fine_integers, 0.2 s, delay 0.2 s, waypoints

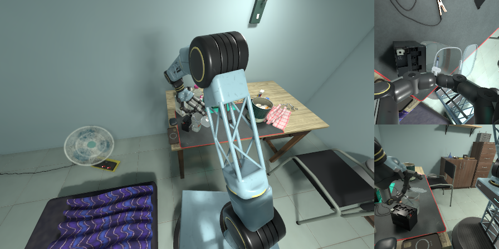R 667 194 901, -19 -43 -88, -38 -80 47, 0, tips 0 -13 157, 30 108 169, 0 8 160, -30 108 169. Base. Head 2 48. Camera 19 206 1496, 67 2 -74, 3 -100 0
66691,19424,90132,25953,-5781,-1333,0,0,-1323,15748,3034,10795,16924,0,836,15955,-3034,10797,16938,0,0,0,339,8393

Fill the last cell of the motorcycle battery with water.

66890,19750,90613,25990,-5748,-1322,0,0,-1009,15501,3034,10858,16914,0,524,15865,-3034,10826,16937,-11,1,2,353,8392
